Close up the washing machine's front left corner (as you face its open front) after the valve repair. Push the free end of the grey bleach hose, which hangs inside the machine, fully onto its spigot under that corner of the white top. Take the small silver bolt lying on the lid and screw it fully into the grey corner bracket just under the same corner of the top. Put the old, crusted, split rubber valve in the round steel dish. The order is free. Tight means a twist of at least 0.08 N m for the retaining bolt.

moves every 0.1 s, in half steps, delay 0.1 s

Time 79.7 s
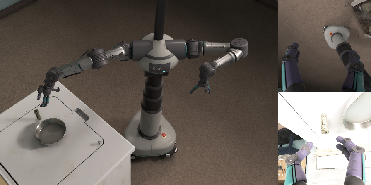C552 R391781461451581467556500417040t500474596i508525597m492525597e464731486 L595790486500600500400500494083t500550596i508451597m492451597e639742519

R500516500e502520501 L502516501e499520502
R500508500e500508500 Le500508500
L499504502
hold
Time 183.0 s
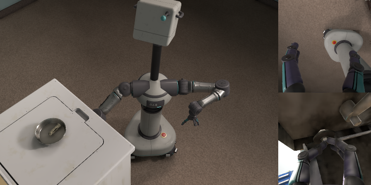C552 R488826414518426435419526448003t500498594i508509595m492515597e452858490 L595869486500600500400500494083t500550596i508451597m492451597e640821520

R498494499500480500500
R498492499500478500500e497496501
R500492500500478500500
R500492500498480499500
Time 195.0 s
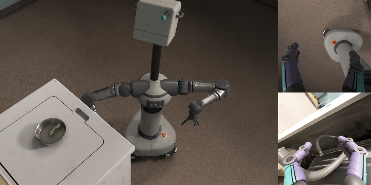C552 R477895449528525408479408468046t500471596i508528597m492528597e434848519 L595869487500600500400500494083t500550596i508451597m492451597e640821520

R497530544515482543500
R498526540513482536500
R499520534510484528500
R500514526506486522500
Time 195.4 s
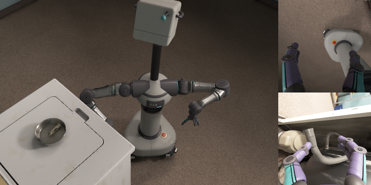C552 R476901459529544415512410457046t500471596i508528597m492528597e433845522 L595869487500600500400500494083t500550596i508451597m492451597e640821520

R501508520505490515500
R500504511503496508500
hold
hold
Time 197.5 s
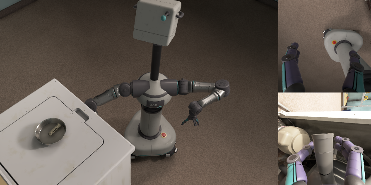C552 R478916444530550419523413456014t500488596i508513596m492513596e438857510 L595869487500600500400500494083t500550596i508451597m492451597e640821520

Rt500530475i500476487m500476487
R500500500t500519479i500480484m500480484
Ri500484484m500484484
Ri500488486m500489486
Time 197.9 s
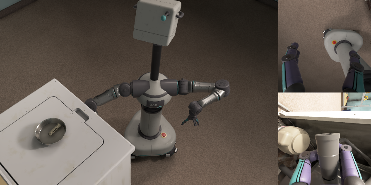C552 R478916444530550419523414456000t500510580i508493584m492493584e438857510 L595869487500600500400500494083t500550596i508451597m492451597e640821520

Ri500492487m500492487
Rt500506492i500494487m500494487
hold
Ri500494486m500494486
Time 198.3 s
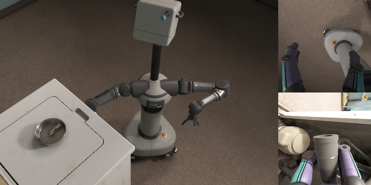C552 R478916444530550419523414456000t500514574i508492578m492492578e438857510 L595869487500600500400500494083t500550596i508451597m492451597e640821520

Ri500494486m500494486
hold
hold
R501478498496504488500
R502458494492508473500
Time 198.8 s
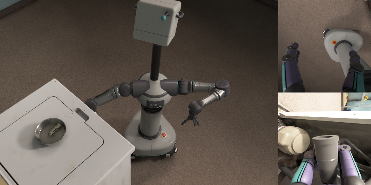C552 R478915444530549418522413456000t500515573i508491573m492491573e438856511 L595869487500600500400500494083t500550596i508451597m492451597e640821520

R505452493490510468500
R505452493488510467500
R506452492488510467500
R505452493490510468500
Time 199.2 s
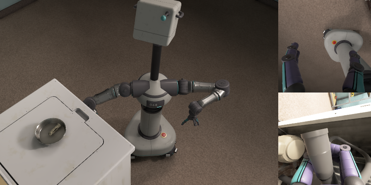C552 R479905443534534412497407463000t500515573i508491573m492491573e437854513 L595869487500600500400500494083t500550596i508451597m492451597e640821520

R505452493490510468500
R505452493490510468500
R503452493490510468500
R505452493490510468500
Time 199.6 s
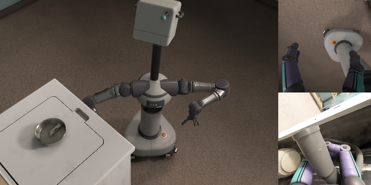C552 R480894441534518408471409471000t500515573i508491573m492491573e436853514 L595869487500600500400500494083t500550596i508451597m492451597e640821520

R506452492490510468500
R504452491490510468500t500504494
R504454491490510468500t500505486
R503456488490510468500t500505485e503508499
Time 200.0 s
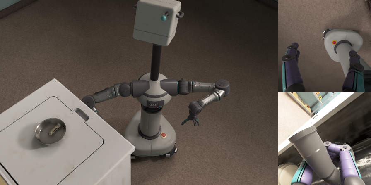C552 R481883439529503404447417482000t500515572i508491573m492491573e436852514 L595869487500600500400500494083t500550596i508451597m492451597e640821520

R500456485488510467500t500506484
R496460479490512468500t500506482
R494464474490510468500t500506480
R491466470490510468500t500506479
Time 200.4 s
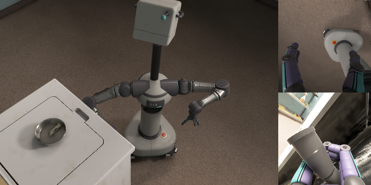C552 R480874435520488403427432493000t500516570i508491572m492491572e437854512 L595869487500600500400500494083t500550596i508451597m492451597e640821520

R489468465490510468500t500506478
R489470465490510468500t500506477
R489470465490510468500t500507476
R487468464490512468500
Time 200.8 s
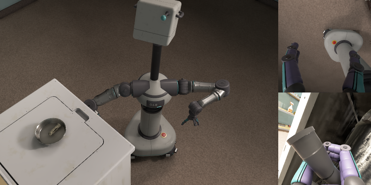C552 R478866427508477403412453504000t500517570i508491572m492492572e440857507 L595869487500600500400500494083t500550596i508451597m492451597e640821520

R489468465490510468500t500506477
R489470465490510468500t500506479
R489470463490510468500t500505480
R489468463490510468500t500504481e524520473
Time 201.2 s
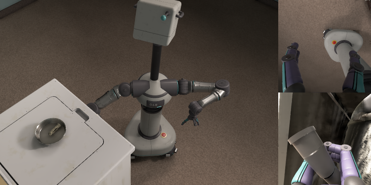C552 R474859419493468405404476515000t500519569i508492572m492492572e444860501 L595869487500600500400500494083t500550596i508451597m492451597e640821520

R489468465490510468500t500504483
R489468465490510468500t500503484
R489466465490510468500t500503485
R489468465490510468500t500502486
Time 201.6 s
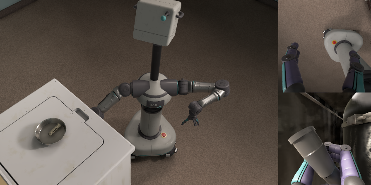C552 R472852411478464409403502523000t500518569i508492572m492492571e450863494 L595869487500600500400500494083t500550596i508451597m492451597e640822520

R490466468488510467500
R492464473488510467500t500502486
R496462479490510468500t500502487
R496458483490510468500e527484470
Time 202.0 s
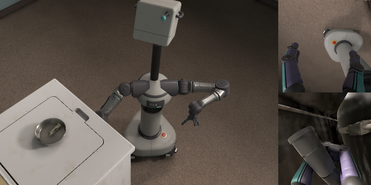C552 R469845404462464415409528529000t500517569i508491572m492491572e457863487 L595869487500600500400500494083t500550596i508451597m492451597e640822520

R499454491490510468500e524480473
R501454498489510469500e521480476
R500472500493506480500t500503486e512486486
Rt500503485
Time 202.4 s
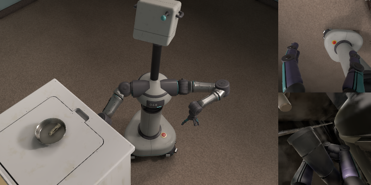C552 R469835403448469420420550532000t500517569i508490572m492490571e461859483 L595869487500600500400500494083t500550596i508451597m492451597e640821520

hold
Rt500504485
hold
hold
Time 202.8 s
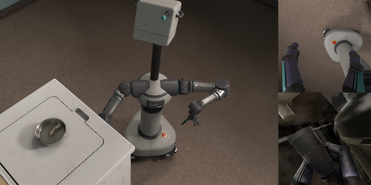C552 R469835403448469420420551532000t500517569i508490572m492491572e461858483 L595869487500600500400500494083t500550596i508451597m492451597e640821520

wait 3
Rt500503485
hold
hold
Rt500503484
Rt500504484
Rt500504484
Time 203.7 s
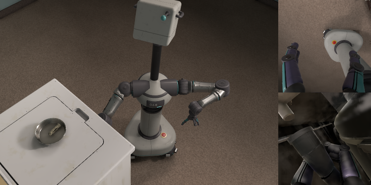C552 R469835403448469420420551532000t500517569i508491572m492491572e461858483 L595869487500600500400500494083t500550596i508451597m492451597e640821520

hold
Rt500504485
hold
hold
Rt500503485
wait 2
Rt500503485
Rt500503484
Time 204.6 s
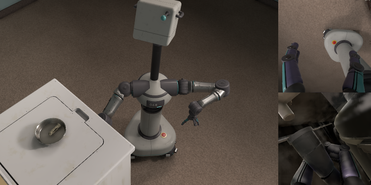C552 R469835403448469420420551532000t500517569i508491572m492491572e461858483 L595869487500600500400500494083t500550596i508451597m492451597e640821520

hold
Rt500504484
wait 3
Rt500504485
hold
Rt500503485
hold
hold
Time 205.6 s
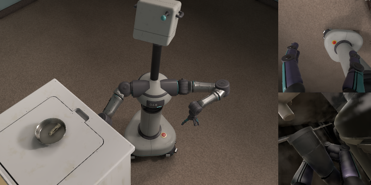C552 R469835403448469420420551532000t500517569i508490572m492491572e461858483 L595869487500600500400500494083t500550596i508451597m492451597e640821520

Rt500503484
Rt500504485
R500498500
hold
Rt500503485
hold
Rt500503486
hold
R500496500t500503485
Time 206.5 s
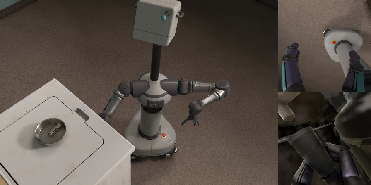C552 R469835403448469420420551532000t500517569i508490572m492491571e461858483 L595869487500600500400500494083t500550596i508451597m492451597e640821520

R498488499497502501500
R498482499t500503485
R500484500t500504484
R500488500t500504484
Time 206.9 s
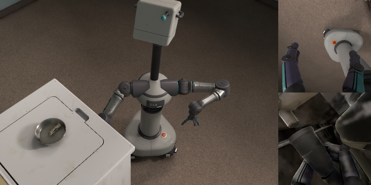C552 R468832403448468421420550533000t500517569i508491572m492491572e461857482 L595869487500600500400500494083t500550596i508451597m492451597e640821520

R500494500
Rt500504485
hold
Rt500503485
hold
R502498501
R502494501
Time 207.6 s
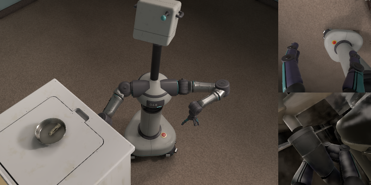C552 R468832403448468421420550533000t500517569i508490572m492490571e461857482 L595869487500600500400500494083t500550596i508451597m492451597e640821520

R500492500t500503485
R500490500
R500488500
R500490500
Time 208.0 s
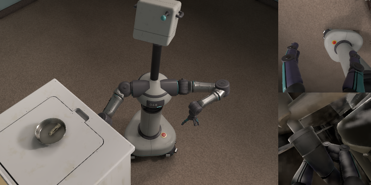C552 R468830402448468421420550533000t500517569i508490572m492491572e461856481 L595869487500600500400500494083t500550596i508451597m492451597e640821520

R500494500
Rt500503485
hold
hold
R500492500
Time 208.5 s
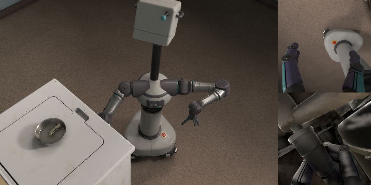C552 R468829402448468421420550533000t500517569i508490572m492490571e461856481 L595869487500600500400500494083t500550596i508451597m492451597e640821520

R500488500
R502486501t500503485e496486498
R501488503t500503484e494484500
R499488502
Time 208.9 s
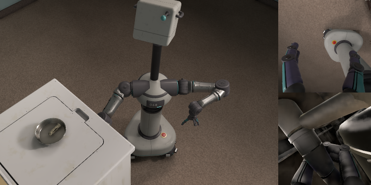C552 R469827403448468421420550533000t500517569i508490572m492490571e461853481 L595869487500600500400500494083t500550596i508451597m492451597e640821520

R500488500t500504484
Rt500504485
hold
R500496500
R500502500
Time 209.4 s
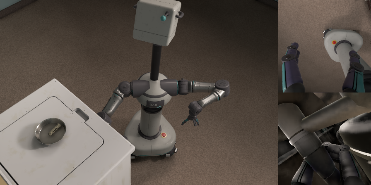C552 R468826403448468421420550533000t500517569i508491572m492491572e460853481 L595869486500600500400500494083t500550596i508451597m492451597e640821520

R500504500t500503486
R500506500
R503506499500500500500
Rt500503485
hold
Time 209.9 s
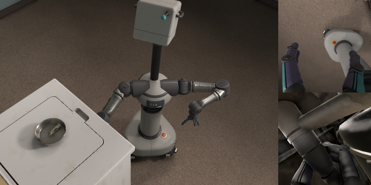C552 R468827403448468421420550533000t500517569i508490572m492490571e460853481 L595869487500600500400500494083t500550596i508451597m492451597e640821520

Rt500503484
Rt500500502i500499506m500500509
R500502500t500467528i500522525m500532529
R500498500t500451526i500526523m500541526
Rt500443521i500528516m500547515
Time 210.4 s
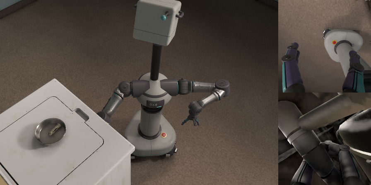C552 R468827403448468421420550533000t500513580i508496589m492496592e460853481 L595869487500600500400500494083t500550596i508451597m492451597e640821520

Rt500442514i500527508m500552503
Rt500442513i500530507m500558498
R506502502i500530507m500561495
R520514525t500442512i500530506m500561494
R535528551t500439511i500530506m500561493
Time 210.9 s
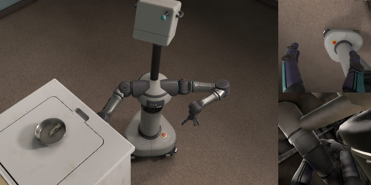C552 R469827404448468421420550532000t500514580i508498591m492500594e460854482 L595869487500600500400500494083t500550596i508451597m492451597e640821520

R545536568t500441511
R546534573t500479499m500513496
R541532564t500506501m500482503
R541530564t500512502m500475505e502528510
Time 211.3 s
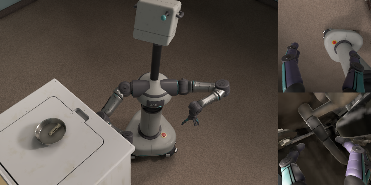C552 R478834417448468421420550532067t500460595i508526597m492551592e458859485 L595869487500600500400500494083t500550596i508451597m492451597e640821520

R541528564t500509501m500482503e508530508
R536526558
R522516535
Rm500498500
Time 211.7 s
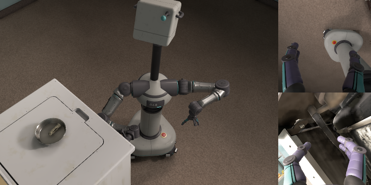C552 R487840430448468421420550532046t500471596i508527597m492529597e459864486 L595869487500600500400500494083t500550596i508451597m492451597e640821520

R502500501
hold
hold
hold
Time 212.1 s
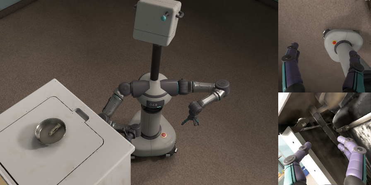C552 R487841431448468421420550532045t500471596i508527597m492528597e459864486 L595869487500600500400500494083t500550596i508451597m492451597e640821520

hold
hold
hold
hold
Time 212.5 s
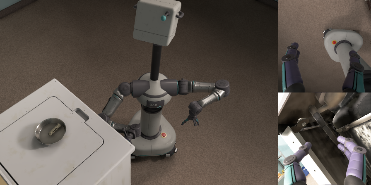C552 R487841431448468421420550532045t500471596i508527597m492528597e459864486 L595869487500600500400500494083t500550596i508451597m492451597e640821520

hold
hold
hold
hold
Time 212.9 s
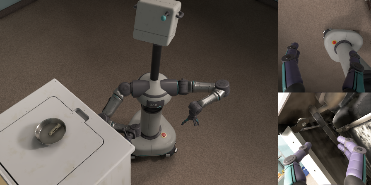C552 R487841431448468421420550532045t500471596i508527597m492528597e459864486 L595869487500600500400500494083t500550596i508451597m492451597e640821520

done
